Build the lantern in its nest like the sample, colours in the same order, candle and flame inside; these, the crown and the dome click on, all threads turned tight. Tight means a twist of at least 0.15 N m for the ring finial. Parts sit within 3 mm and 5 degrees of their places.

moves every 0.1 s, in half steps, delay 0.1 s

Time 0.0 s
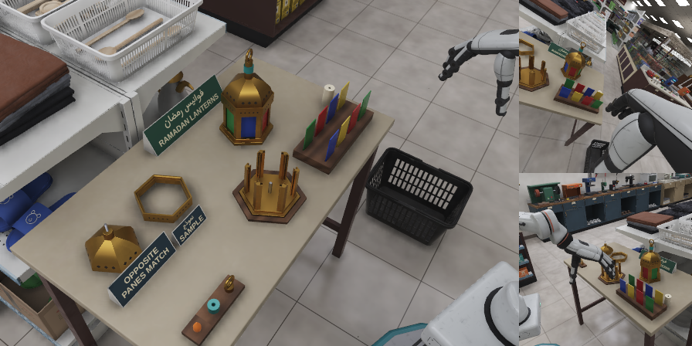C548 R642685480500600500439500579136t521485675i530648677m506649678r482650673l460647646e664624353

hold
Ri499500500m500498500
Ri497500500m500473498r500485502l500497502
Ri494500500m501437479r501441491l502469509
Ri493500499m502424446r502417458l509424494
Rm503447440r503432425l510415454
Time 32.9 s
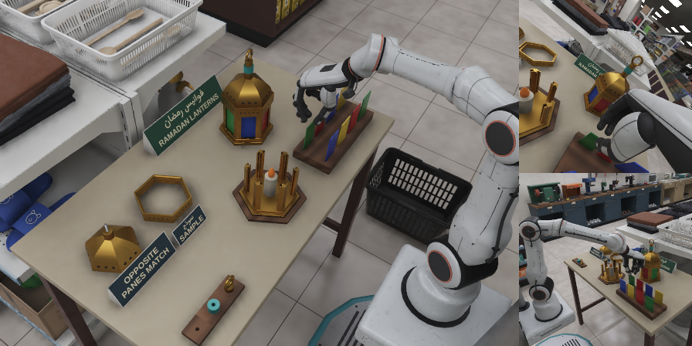C548 R552733504499600500416500554014t521549676i534584678m509584677r486557594l470555585e623643399

hold
R501514497499502498500
R503530497t500502500i500498500m500498500
R504532498t500504500i500496500m500496500
R504520498i500496500
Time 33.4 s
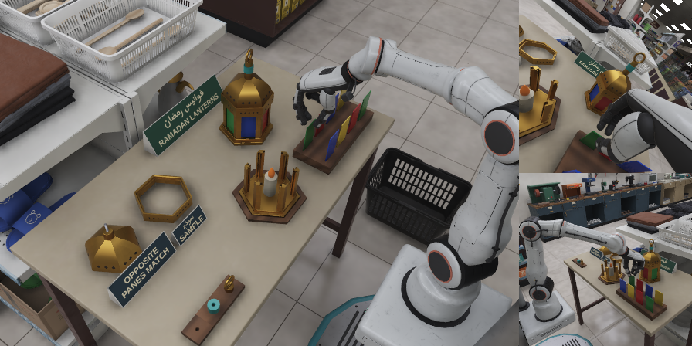C548 R552737503500600499417501555012t521550676i534583678m509583677r486557594l470555585e623643400

R502508499t500504500i500495500m500496500
Rt500503500i500495500m500496500
Rt500503500i499495500m500496500
Rt500504500i499496500m500496500
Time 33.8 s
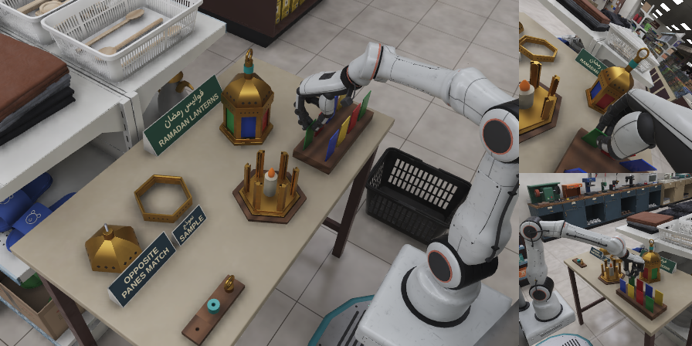C548 R552739503500600500417500555002t521554676i534578678m509578678r486557594l470555585e623643400

Rt500501500i499499500m501500500
Rt501505498i499498499m500499499r500500498l500501498
Rt501509497i499496498m500498498r500500496l501500496
Rt501509497m499497498r500500496l501500496
R500496500t501509497i499495498m500496498r500500496l501501496
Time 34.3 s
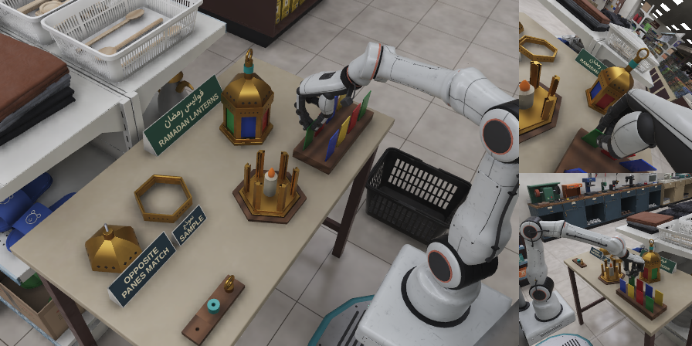C548 R552739503500600500417500555000t521555676i533576678m509577677r486557592l470556583e623643400

R500480500r500500496l501501496
R499458498500498500500r500500496
R498428494500488500500r500501496l500501497
R493408488501476502500r499501496l500500497
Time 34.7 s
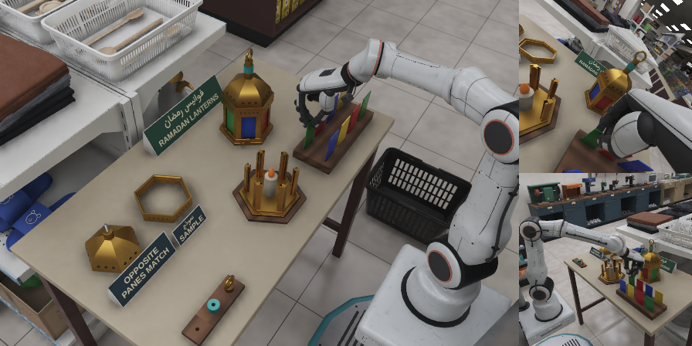C548 R552733503500600500416500554000t521556676i533576678m509576677r487557586l471557577e623642398

R484402476501468502500r499501496l500501497
R471406462498464501500
R457416448498462501500r500501497l500501498
R449428439498462501500
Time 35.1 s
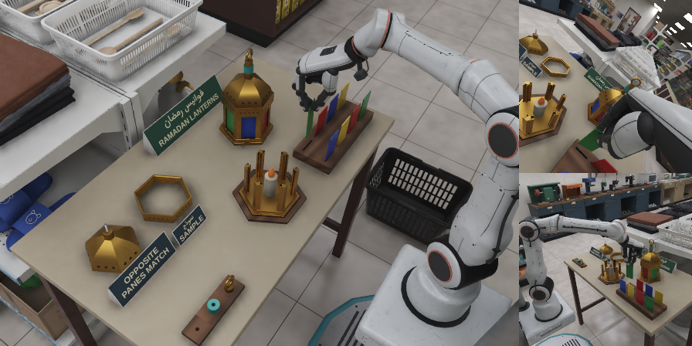C548 R547713497499600501405499532000t521556676i533576678m509576677r486558582l470558574e624642397

R443442430496462502500r500502498l500501498
R439454425497462503500
R433466421497462503500
R432474420497462503500r499502499
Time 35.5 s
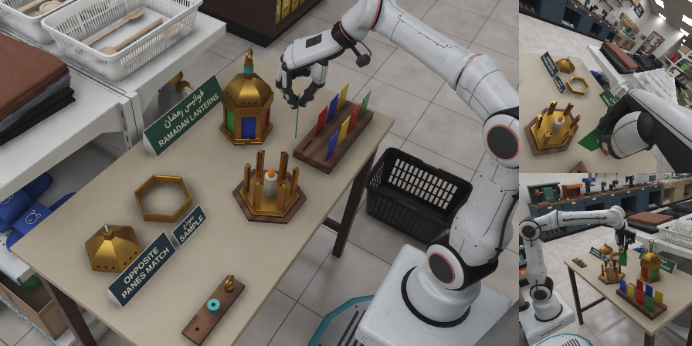C548 R536702484498600500400498508000t521556676i533576678m509576677r486559580l469559572e623642397

R432486418496462502500
R432496418499462503500
R431508416499462503500
R438520422497464503500
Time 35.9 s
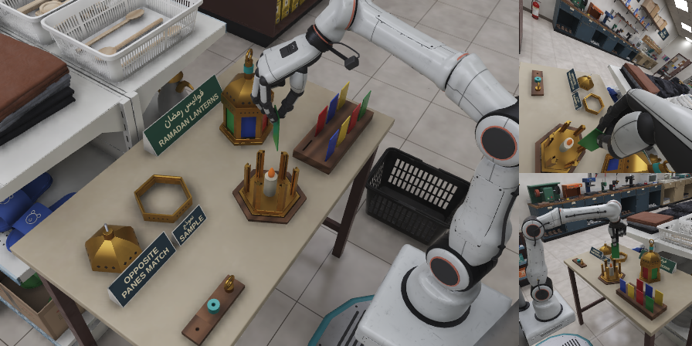C548 R520699464497600500403498476000t521556676i533576678m509576677r486561579l469559572e619643399

R452534440497470503500
R470542463497476503500
R486538482497486503500
R498526494
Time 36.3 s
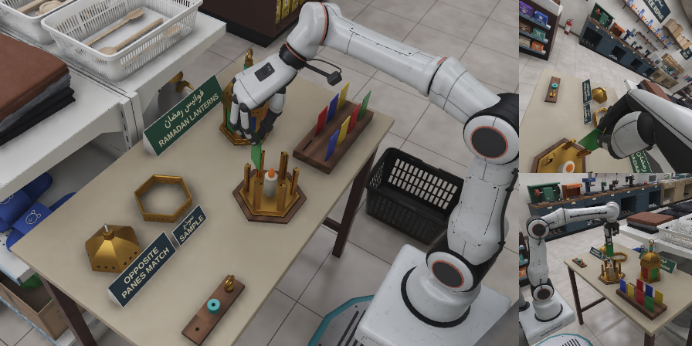C548 R511705454497600499409497458000t521556676i533576678m509576677r486561579l469559572e615644401

R502510499498498501500
R502502499
hold
hold
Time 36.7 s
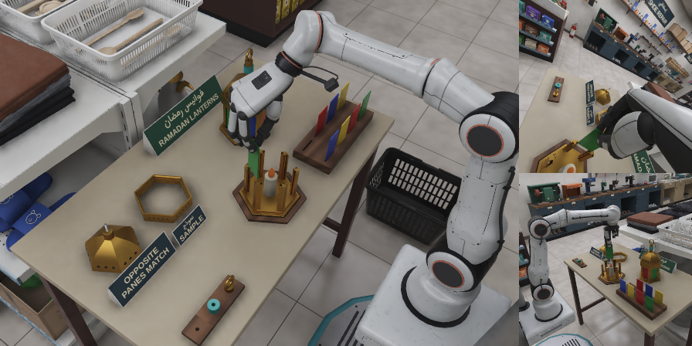C548 R510709453496600498411496455000t521556676i533576678m509576677r486561579l469559572e614644402

hold
R504500498499502503500
R504504500
R504508500499502503500
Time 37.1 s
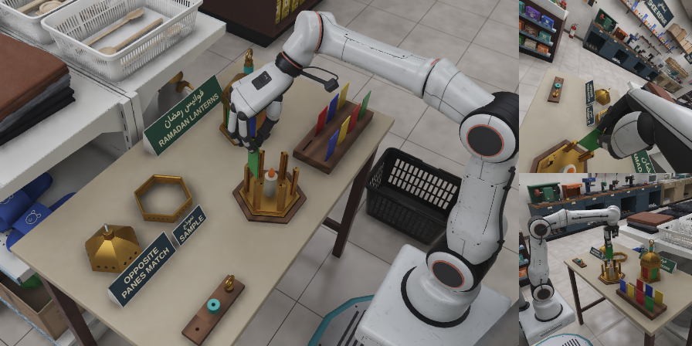C548 R510709453495600497410495456000t521556676i533576678m509576677r486561579l469559572e615644402

R502508499499502503500
R502508499
R502508499
R502508499
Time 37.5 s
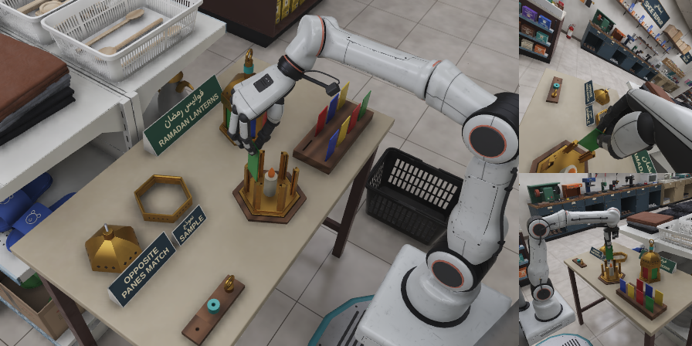C548 R510711453494600497410494457000t521556676i533576678m509576677r486561579l469559572e615644401

R502508499
R502506499
hold
hold
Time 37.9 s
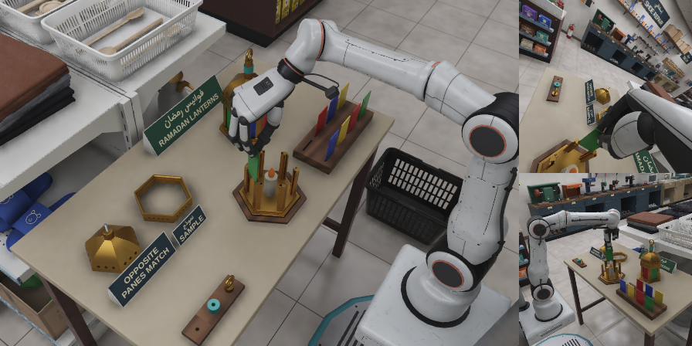C548 R510713453494600497410493457000t521556676i533576678m509576677r486561579l469559572e615644401

hold
R502518499
R502540499
R502562499
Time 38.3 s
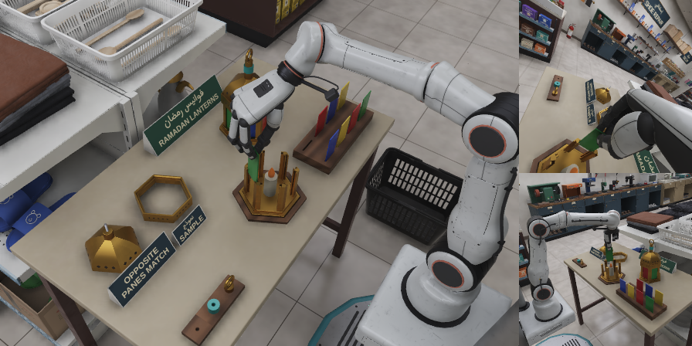C548 R510716453494600497410494457000t521556676i533576678m509576677r486561579l469559572e615644402

R502572499
R502572499
R502562499t501506498i500497499m499497499
R504542498t500502500i500499500m500499500
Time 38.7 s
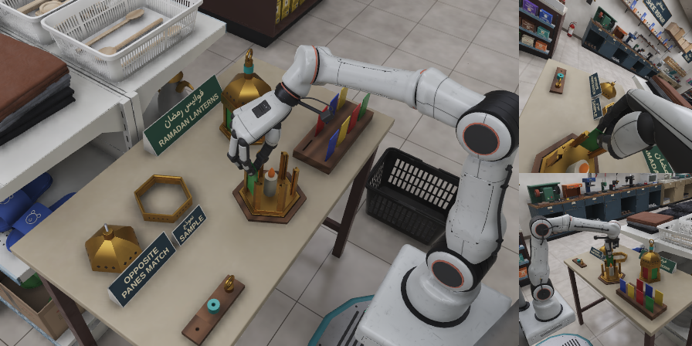C548 R510731453495600497410494457000t521556676i533576678m509576677r486561579l469559572e614644403

R504524498t500499500i500501500m500501500
Rt500499500i499501500
R502500499t500498500i500502500m500502500
Rt500498500i500503500m500503500
